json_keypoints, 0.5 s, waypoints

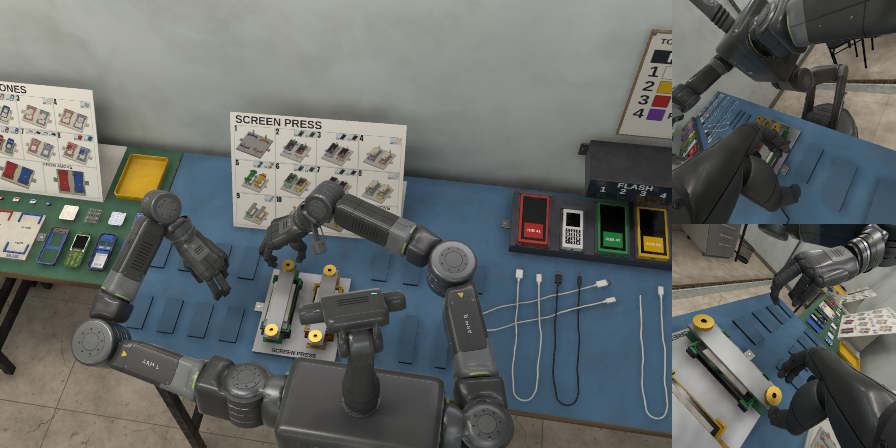R 438 254 94, 0 0 -100, -23 97 0, 42, tips 15 18 124, 24 75 126, 7 75 125, -10 40 66, -21 39 60. L 320 399 133, 0 -1 -100, 50 87 -1, 46, tips 15 -16 124, 24 -77 125, 6 -77 125, -10 -40 66, -21 -39 60. Base. Camera -490 -128 1635, 55 15 -82, 18 -98 -6
{"right": {"points": [437.3, 253.9, 213.5, 444.6, 223.7, 93.6, 430.4, 283.9, 93.5], "thumb": [15.2, 18.3, 124.0], "index": [23.9, 75.1, 125.5], "middle": [6.6, 75.4, 125.4], "ring": [-9.6, 40.3, 66.2], "little": [-21.0, 38.7, 60.0]}, "left": {"points": [320.3, 400.2, 252.9, 336.9, 428.0, 132.7, 304.0, 370.5, 133.1], "thumb": [15.3, -16.1, 124.3], "index": [23.8, -77.4, 125.4], "middle": [6.4, -77.4, 124.9], "ring": [-10.2, -40.3, 66.1], "little": [-21.5, -39.1, 59.7]}, "base": [0.0, 0.0, 0.000]}

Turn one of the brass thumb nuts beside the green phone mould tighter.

{"right": {"points": [438.1, 251.0, 188.8, 445.7, 221.2, 68.8, 431.6, 281.3, 68.9], "thumb": [15.4, 18.5, 124.0], "middle": [6.7, 75.3, 125.4], "ring": [-9.7, 40.4, 65.4], "little": [-20.7, 38.6, 60.0]}, "left": {"points": [322.0, 401.0, 253.1, 338.9, 430.1, 133.2, 305.9, 372.5, 133.0], "thumb": [15.2, -16.2, 124.3], "index": [23.8, -77.2, 125.3], "middle": [6.3, -77.6, 125.0], "ring": [-10.2, -40.3, 66.2], "little": [-21.2, -39.1, 59.8]}, "base": [0.0, 0.2, 0.000]}
